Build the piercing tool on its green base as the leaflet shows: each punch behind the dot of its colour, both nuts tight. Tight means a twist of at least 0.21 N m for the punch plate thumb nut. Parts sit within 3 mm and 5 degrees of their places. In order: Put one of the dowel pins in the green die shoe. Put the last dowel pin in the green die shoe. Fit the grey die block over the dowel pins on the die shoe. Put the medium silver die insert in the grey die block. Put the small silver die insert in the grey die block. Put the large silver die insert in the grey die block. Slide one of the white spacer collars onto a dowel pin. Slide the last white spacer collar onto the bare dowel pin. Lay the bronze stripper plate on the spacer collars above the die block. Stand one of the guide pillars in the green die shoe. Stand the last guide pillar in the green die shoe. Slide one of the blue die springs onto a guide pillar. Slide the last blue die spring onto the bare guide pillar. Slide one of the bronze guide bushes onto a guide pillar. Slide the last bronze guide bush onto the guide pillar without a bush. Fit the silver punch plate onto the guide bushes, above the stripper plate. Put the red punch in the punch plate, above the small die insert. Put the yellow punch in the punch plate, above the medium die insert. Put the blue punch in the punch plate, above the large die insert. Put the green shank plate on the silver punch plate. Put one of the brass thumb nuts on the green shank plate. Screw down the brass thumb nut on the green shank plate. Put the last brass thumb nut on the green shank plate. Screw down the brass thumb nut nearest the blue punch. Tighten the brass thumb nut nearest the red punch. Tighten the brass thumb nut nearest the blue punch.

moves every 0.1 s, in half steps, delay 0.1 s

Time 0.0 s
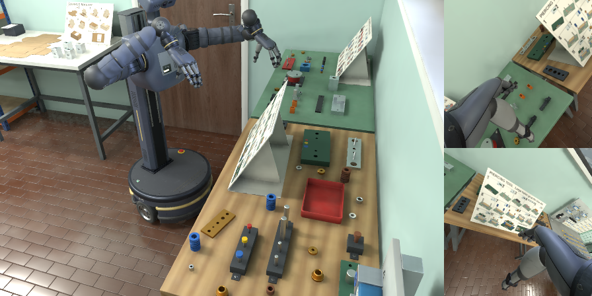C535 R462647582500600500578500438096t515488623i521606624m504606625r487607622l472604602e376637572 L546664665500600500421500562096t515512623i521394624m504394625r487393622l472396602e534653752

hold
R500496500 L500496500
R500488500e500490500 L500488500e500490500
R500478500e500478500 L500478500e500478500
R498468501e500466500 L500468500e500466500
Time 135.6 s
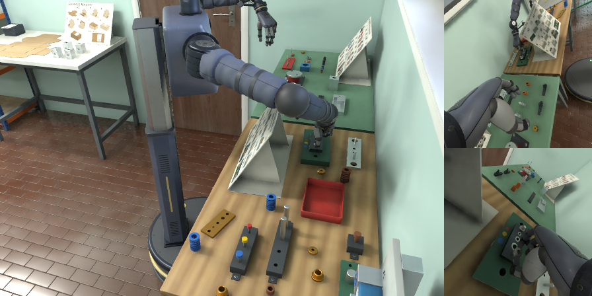C535 R588705549500600500524500597008t517531606i518563607m506544564r490542558l478541552e543616471 L547646691500600500455500589057t515489624i524418625m506417626r490460566l479460559e462604719

R500508500
R500508500
R499508498
R499506498
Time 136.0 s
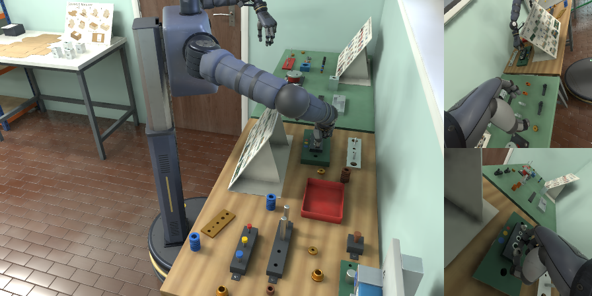C535 R588706549500600500524500597008t517531606i518563607m506544564r490542558l478541552e544617471 L547646691500600500455500589057t515489624i524418625m506417626r490460566l479460559e462604719

R500504500
hold
hold
hold
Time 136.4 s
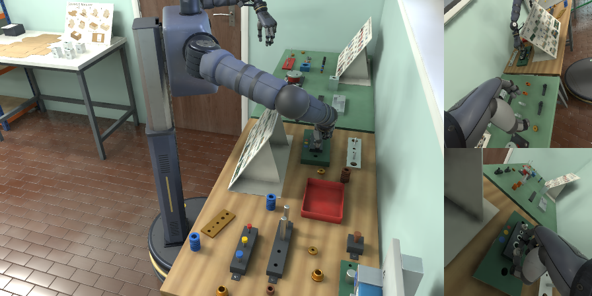C535 R588707549500600500524500597008t517531606i518563607m506544564r490542558l478541552e544617471 L547646691500600500455500589057t515489624i524418625m506417626r490460566l479460559e462604719

R500504500
R500510500t501502499
R500514500
R500512500
R500506500t500501500i500499500
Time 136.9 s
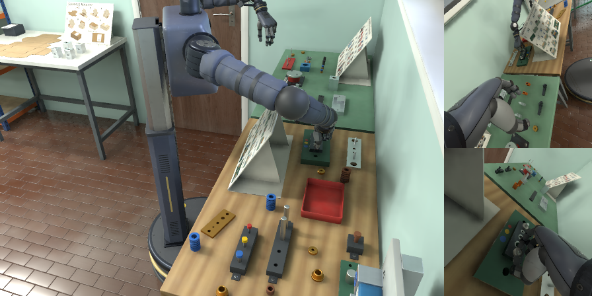C535 R588709549500600500524500597008t518530606i518563607m506544564r490542558l478541552e544619472 L547646691500600500455500589057t515489624i524418625m506417626r490460566l479460559e462604719

Rt499499500i500501500
Rt499498500i500502500
Rt499496500i500503500
Rt499495501i499504500
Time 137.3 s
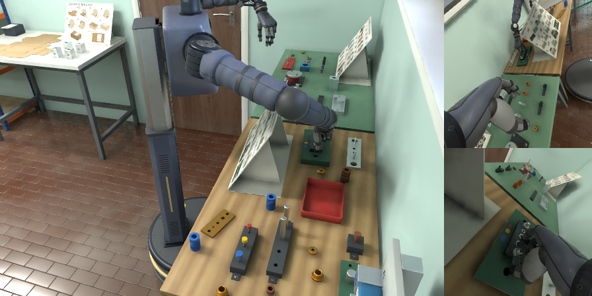C535 R588710549500600500524500597010t518529607i518564608m506544564r490542558l478541552e544619472 L547646691500600500455500589057t515489624i524418625m506417626r490460566l479460559e462604719

Rt499497500i499504500m500499503r500500502l500500502
Rm500500506r500500504l501498503
Rt500500499m500499507r500499503l501498503
Rm500500506l500499502
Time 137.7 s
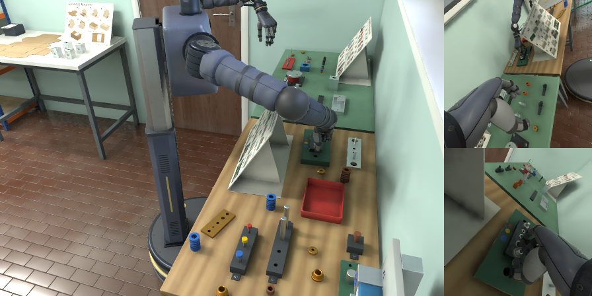C535 R588710549500600500524500597016t517525607i517569608m506544567r490542560l478541554e544619472 L547646691500600500455500589057t515489624i524418625m506417626r490460566l479460559e462604719

Rm500500504r500500502l500500502
Rr500500502l500500502
hold
R500496500m500500501r500500502l500500502
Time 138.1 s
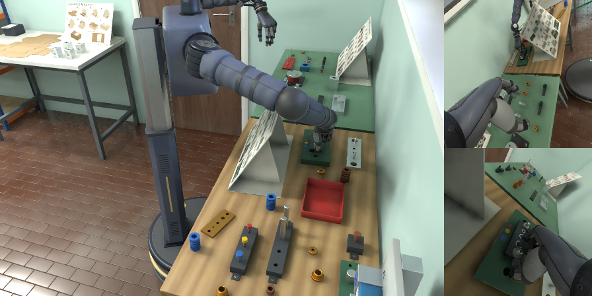C535 R588710549500600500524500597016t517525606i517569608m506544573r490541563l479539557e544619472 L547646691500600500455500589057t515489624i524418625m506417626r490460566l479460559e462604719

R500478500e501478496
R500458500r500500502l500500502
R500432500
R498416501r500499501
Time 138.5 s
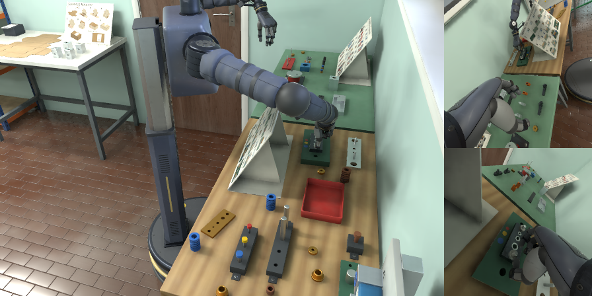C535 R588703549500600500524500597016t517525606i517569608m506544574r490541565l478539559e544615471 L548646691500600500455500589057t515489624i524418625m506417626r490460566l479460559e462604719

R500410500r500499501
R500416500e489458485
R500434500
R500456500
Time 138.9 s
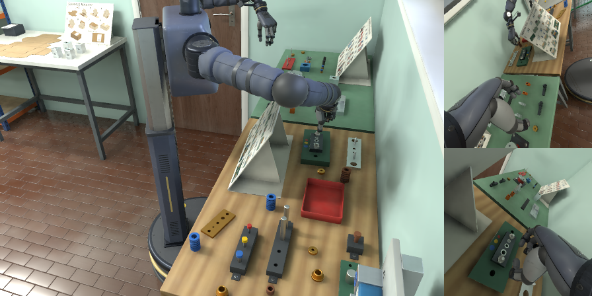C535 R588685549501600500524500597016t517525606i517569608m506544574r490540566l478539560e541606467 L547646691500600500455500589057t515489624i524418625m506417626r490460566l479460559e462604719

R500478500
hold
hold
hold
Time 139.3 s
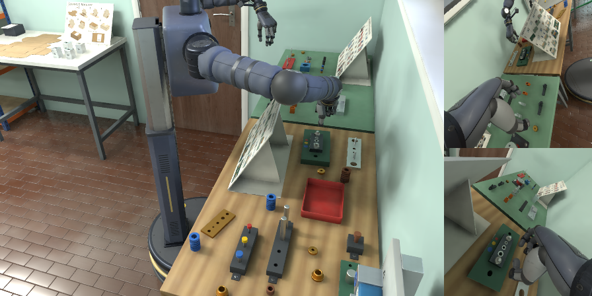C535 R588680549500600500524500597016t517525606i517569608m506544574r490540566l478539560e540604466 L547646691500600500455500589057t515489624i524418625m506417626r490460566l479460559e462604719

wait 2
B500500496
B500500485
B500500470
R499500496 B500500455
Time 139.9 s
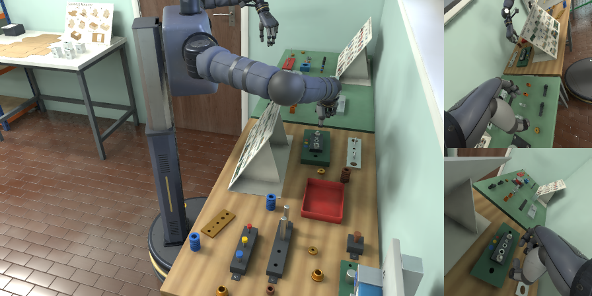C535 R587680545500600500527500596016t517525606i517569608m506544574r490540566l478539560e538604465 L551646689500600500457500590057t515489624i524418625m506417626r490460566l479460559e464604719

L502498495 B500500443
R500500496500502500500 L502498495 B500500435
B500500431
R499500498 L500500500 B500500431
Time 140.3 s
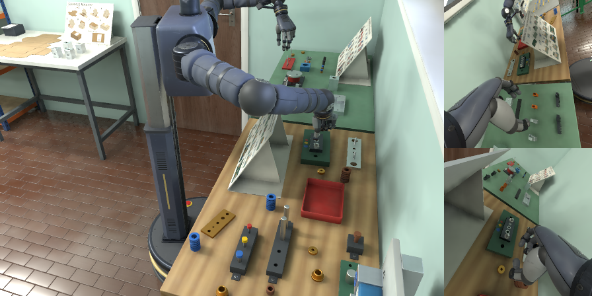C535 R579680522500600500545500589016t517525606i517569608m506544574r490540566l478539560e518604453 L569646669500600500474500597057t515489624i524418625m506417626r490460566l479460559e487604716

B500500435
B500500442
B500500453
R500500503 B500500466
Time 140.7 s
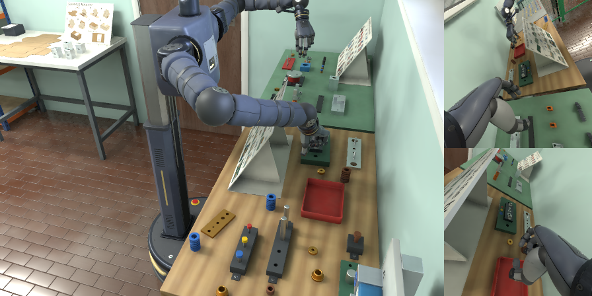C535 R566681500500600500561500579016t517525606i517569608m506544574r490540566l478539560e492604443 L585646646500600500493500600057t515489624i524418625m506417626r490460566l479460559e514604707

B500500482
R501498504 L498500504
R501498504500498500500
L499500504
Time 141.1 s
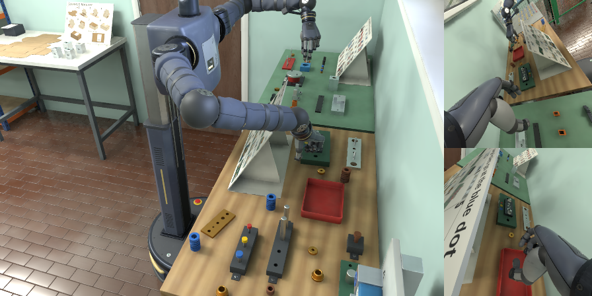C535 R562681495500600500565500576016t517525606i517569608m506544574r490540566l478539560e483604441 L588646640500600500498500600057t515489624i524418625m506417626r490460566l479460559e522604703

hold
hold
hold
hold
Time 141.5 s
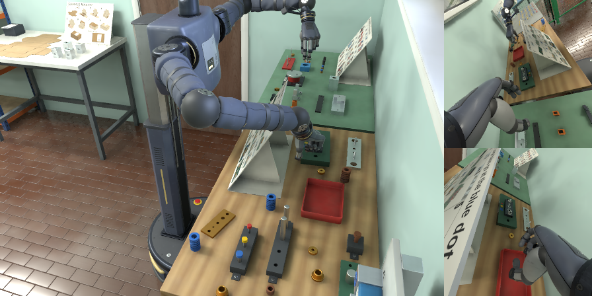C535 R562680495500600500564500577016t517525606i517569608m506544574r490540566l478539560e483604441 L587646641500600500498500600057t515489624i524418625m506417626r490460566l479460559e522604703

hold
Re497508497
Re492524497 Le500500500
Re489532497
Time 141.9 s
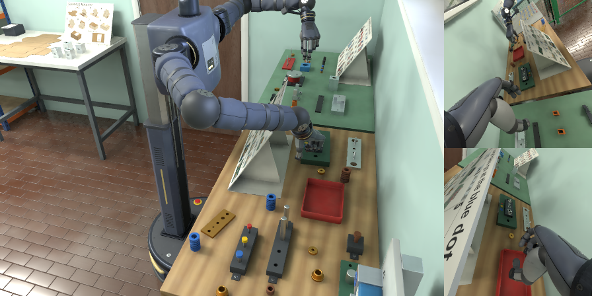C535 R562680495500600500564500577016t517525606i517569608m506544574r490540566l478539560e483605441 L587646641500600500498500600057t515489624i524418625m506417626r490460566l479460559e522604703

Re486536497
Re489540500
Re490538501
Re491540503
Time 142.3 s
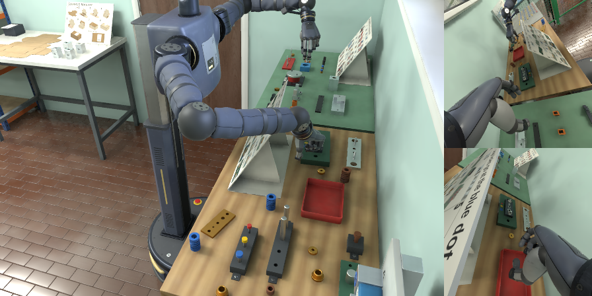C535 R562680495500600500564500577016t517525606i517569608m506544574r490540566l478539560e480612441 L587646641500600500498500600057t515489624i524418625m506417626r490460566l479460559e522604703

Re491536503
hold
Re494510500
hold
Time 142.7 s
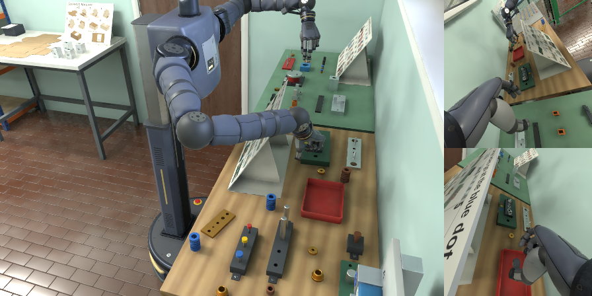C535 R562680495500600500564500577016t517525606i517569608m506544574r490540566l478539560e479619441 L587646641500600500498500600057t515489624i524418625m506417626r490460566l479460559e522604703

hold
hold
R496480493500504500500t500494501i499506500
R490464481500508500500t499491502i498510501
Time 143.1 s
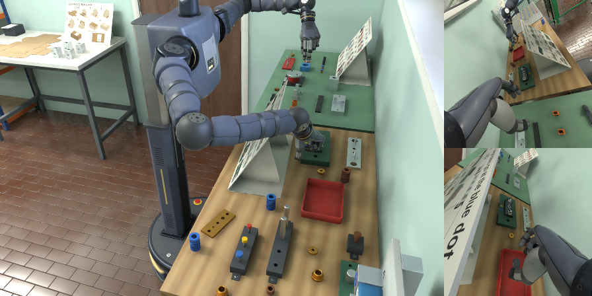C535 R562680495500600500564500577016t517525606i517569608m506544574r490540566l478539560e478620441 L587646641500600500498500600057t515489624i524418625m506417626r490460566l479460559e522604703

R478478460500520500500t499490502
R466502441500530500500t499494501i499505501
R460516433500536500500
R459522431500538500500
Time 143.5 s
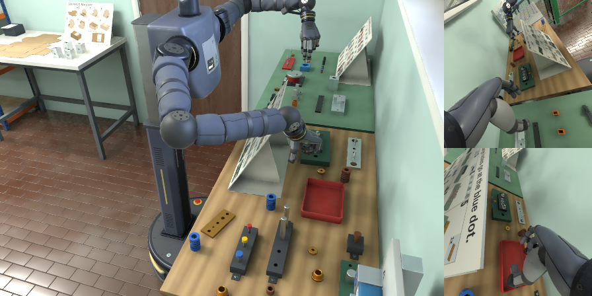C535 R557677485500600500577500564032t516515608i516579609m506544574r490540566l478539560e469617439 L587646641500600500498500600057t515489624i524418625m506417626r490460566l479460559e522604703

R456526437500538500500
R453526442500536500500
R452526447500536500500
R450526451500536500500
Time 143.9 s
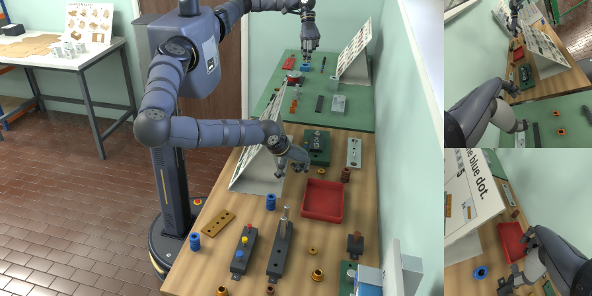C535 R547682471500600500592500540032t516514608i516579609m506544574r490540566l478539560e454614437 L587646641500600500498500600057t515489624i524418625m506417626r490460566l479460559e522604703

R447526456500538500500
R443526461500538500500
R441524468500536500500
R440524472500536500500
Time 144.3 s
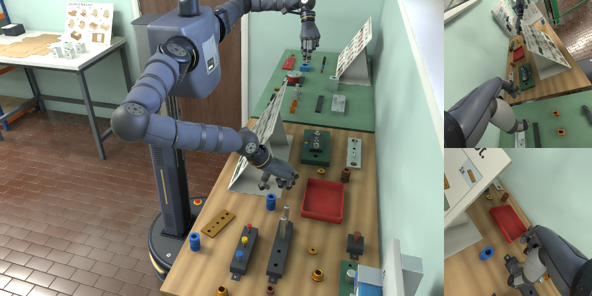C535 R535688462501600500599499512032t516514608i516579609m506544574r490540566l478539560e441610438 L587646641500600500498500600057t515489624i524418625m506417626r490460566l479460559e522604703

R437526475499538501500
R435526479499538501500
R432526484500538500500
R428526489500538500500
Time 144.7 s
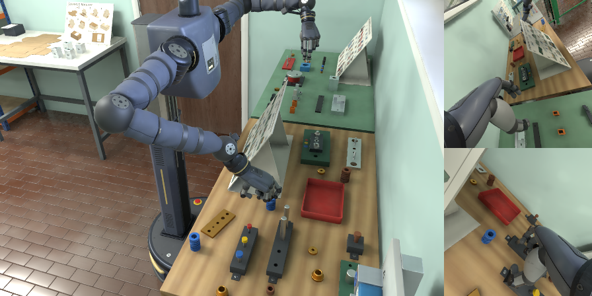C535 R521694457500600500599500484032t516514608i516579609m506544574r490540566l478539560e431605441 L587646641500600500498500600057t515489624i524418625m506417626r490460566l479460559e522604703

R427524493500538500500
R426524498500538500500e470490512
R424526504500538500500e470492512
R423528507500536500500
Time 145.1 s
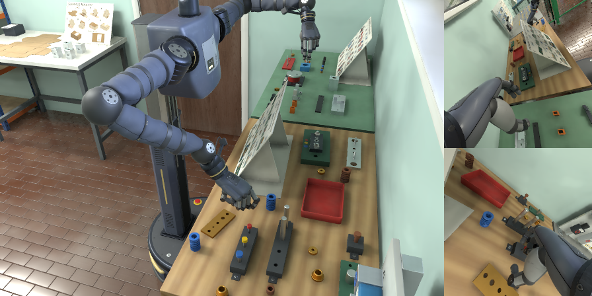C535 R506699456500600500592500460032t516514608i516579609m506544574r490540566l478539560e424601443 L587646641500600500498500600057t515489624i524418625m506417626r490460566l479460559e522604703

R431542508501532501500
R443556507500526500500
R466556505500516500500
R487544501
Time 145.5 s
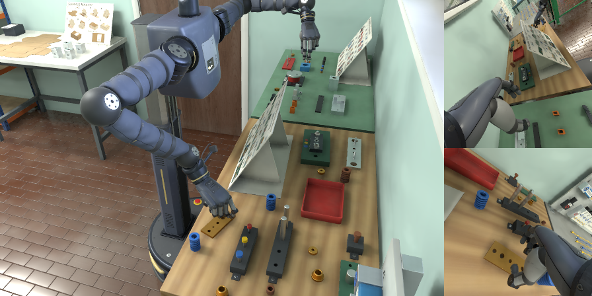C535 R490709458500600500578500438032t516514608i516579609m506544574r490540566l478539560e423602444 L587646641500600500498500600057t515489624i524418625m506417626r490460566l479460559e522605703

R497524500
R499508501
hold
R500500500
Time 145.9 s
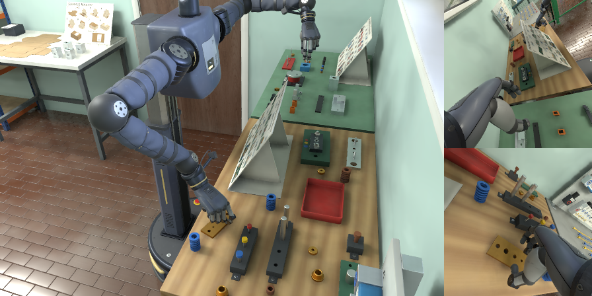C535 R489714458500600500578500437032t516514608i516579609m506544574r490540566l478539560e427605442 L587646641500600500498500600057t515489624i524418625m506417626r490460566l479460559e522605703

hold
hold
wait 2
R500514500
R500528500
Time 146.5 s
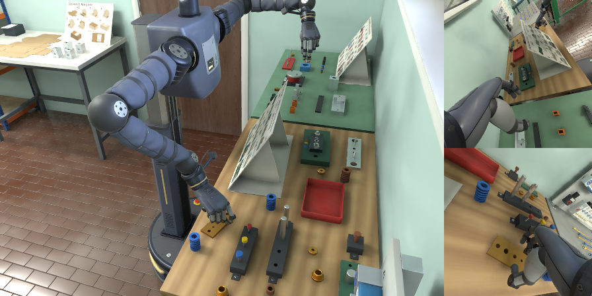C535 R489714458500600500578500437032t516514608i516579609m506544574r490540566l478539560e427605442 L587646641500600500498500600057t515489624i524418625m506417626r490460566l479460559e522605703

R500528500
R500522500
R499518501
R499514501
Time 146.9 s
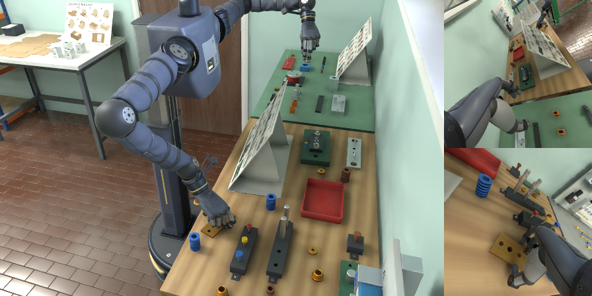C535 R490719458500600500578500437032t516514608i516579609m506544574r490540566l478539560e431609441 L587646641500600500498500600057t515489624i524418625m506417626r490460566l479460559e522605703

R499510499
Ri501496499
Ri501495499
hold
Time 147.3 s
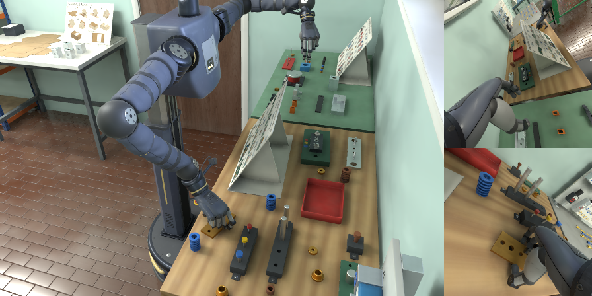C535 R489720458500600500578500437032t515515607i516579608m506544574r490540566l478539560e432610440 L587646641500600500498500600057t515489624i524418625m506417626r490460566l479460559e522604703

Rt501503500i500499500
Rt501510499i501493498m500500497r500501498l501500498
Rt502516497i502487496r500500497
Rt501517497i502485495m500500497l501500497
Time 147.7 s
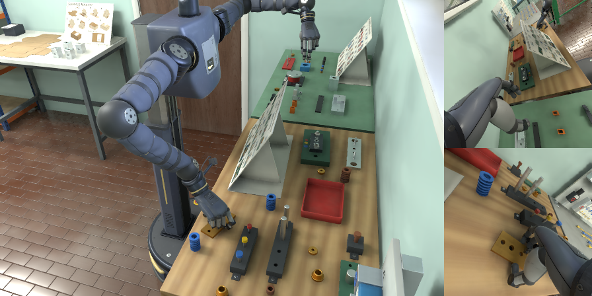C535 R489720458500600500578500437029t516516607i516577607m506544573r490540565l479539559e432610440 L587646641500600500498500600057t515489624i524418625m506417626r490460566l479460559e522605703

R501508499t502518495i503484494m500500497r500500497
Rm500500497r500500497l501500497
Rm500500497
Ri502483495m500500497r500500497l500500498
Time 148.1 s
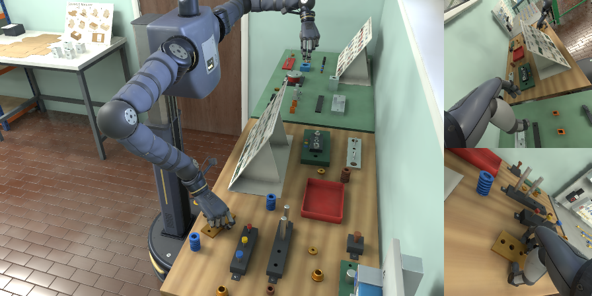C535 R489721458500600500578500437028t516518607i517577607m506544569r491540561l479539555e432610440 L587646641500600500498500600057t515489624i524418625m506417626r490460566l479460559e522605703

R503506497t501516496m500500497l500500498
R503500497
R503494497m500500497r499501498l500501498
R503488497
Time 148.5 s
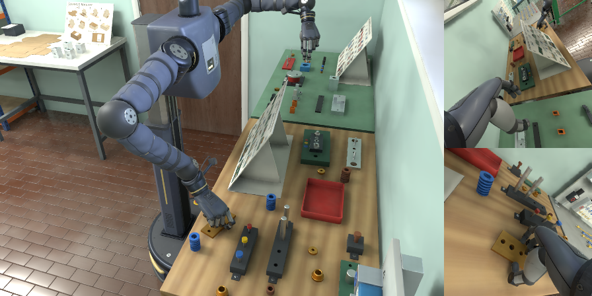C535 R489720458500600500578500437028t516518607i516577608m507544566r491540559l479539553e432610440 L587646641500600500498500600057t515489624i524418625m506417626r490460566l479460559e522605703

R501482499
R499478501i503483494m500501499r500501499l500501499
R500474503
R501472501
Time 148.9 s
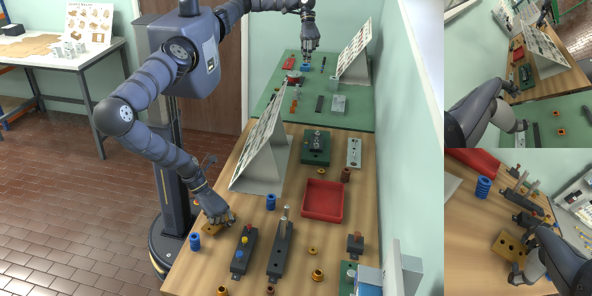C535 R489718458500600500578500437028t516518608i516577608m507544563r490541557l479541552e430608441 L587646641500600500498500600057t515489624i524418625m506417626r490460566l479460559e522605703

R500472500r500501499l500501499
R500480500
hold
hold
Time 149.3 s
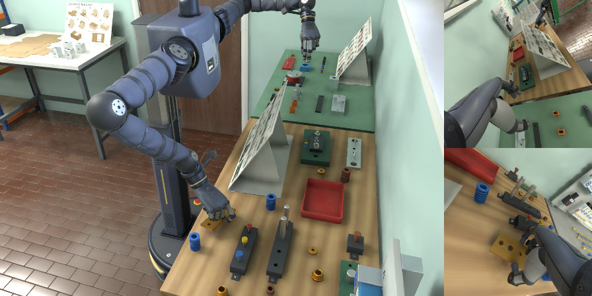C535 R489712458500600500578500437028t516518608i517576608m507545563r490542556l478542551e426604442 L587646641500600500498500600057t515489624i524418625m506417626r490460566l479460559e522605703

hold
R503476500500498500500
R514456500500494500500
R542448501500484500500
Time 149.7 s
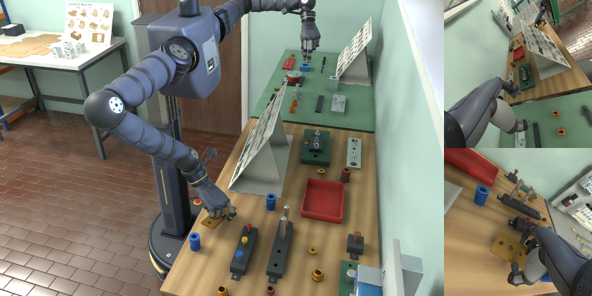C535 R490709457500600500578500438028t516518608i517576608m507545563r490542556l478542551e425603443 L587646641500600500498500600057t515489624i524418625m506417626r490460566l479460559e522605703

R571450504500472500500
R589454503500466500500
R595460503500464500500
R596464502500464500500t501517494r499501500
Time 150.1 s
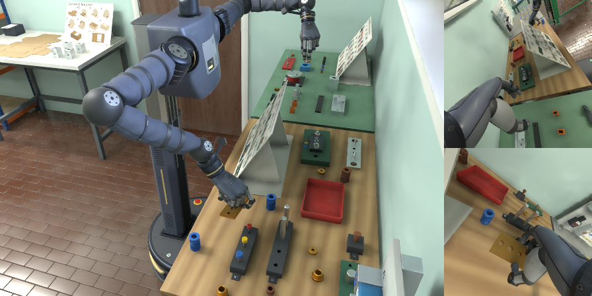C535 R506699458500600500590500456028t516518608i517576608m507545563r490542556l478542551e424602443 L587646641500600500498500600057t515489624i524418625m506417626r490460566l479460559e522605703

R595462503499464499500
R595462503499462499500
R593462502500462500500
R595462503500464500500
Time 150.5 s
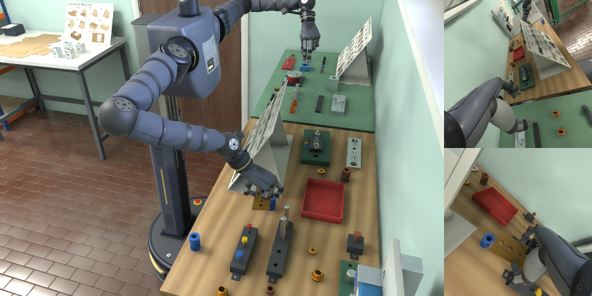C535 R527692459500600500598500483028t517518608i517576608m507545563r489543556l478542551e433607440 L587646641500600500498500600057t515489624i524418625m506417626r490460566l479460559e522605703

R595462503500464500500e568520487
R589464503500464500500e571512490
R582466502500468497500e569508494
R562474504500476497500
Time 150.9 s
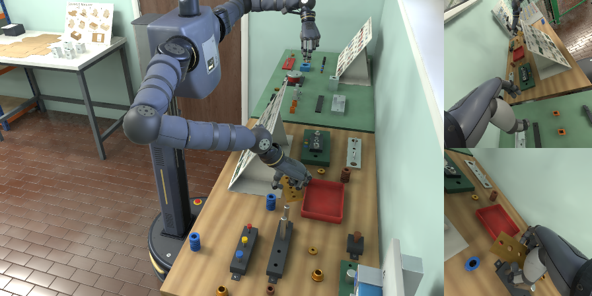C535 R545685459499600500600501506028t517518608i517576608m507545563r489543556l478542551e448612437 L587646641500600500498500600057t515489624i524418625m506417626r490460566l479460559e522604703

R541480502499484499500
R518488502500492500500
hold
hold
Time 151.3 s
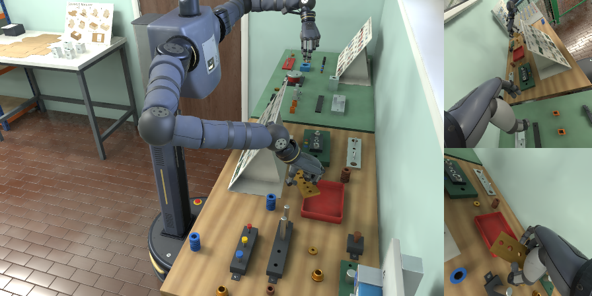C535 R555681460500600500598500520028t517518608i517576608m507545563r489543556l478542551e457613437 L587646641500600500498500600057t515489624i524418625m506417626r490460566l479460559e522604703

R499498499499500499500
hold
B500500504
B500500514
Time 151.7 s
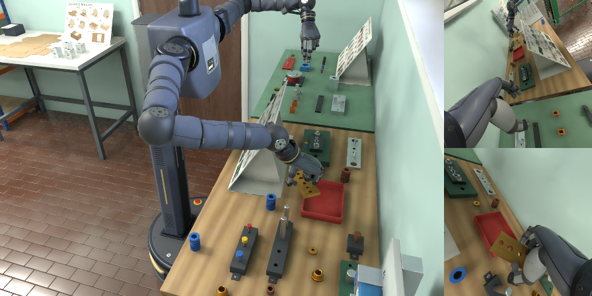C535 R555681459500600500598500520028t517518608i517576608m507545563r489543556l478542551e457613437 L587646641500600500498500600057t515489624i524418625m506417626r490460566l479460559e522604703

B500500530
R501496504 L498500504 B500500545
L498500507 B500500557
R502496506 B500500564
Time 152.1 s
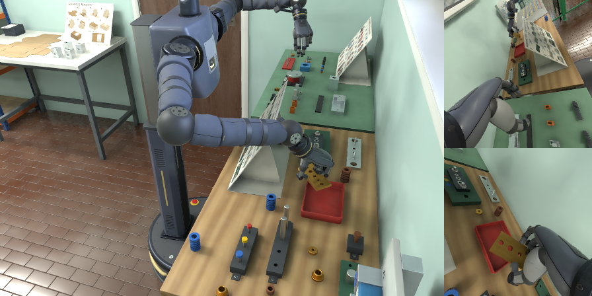C535 R565682468500600500596500528028t517518608i517576608m507545563r489543556l478542551e468613437 L582646651500600500490500599057t515489624i524418625m506417626r490460566l479460559e511604708

B500500569
R498496501500498500500 L498500501 B500500569
B500500565
R500496500500500500500 B500500558
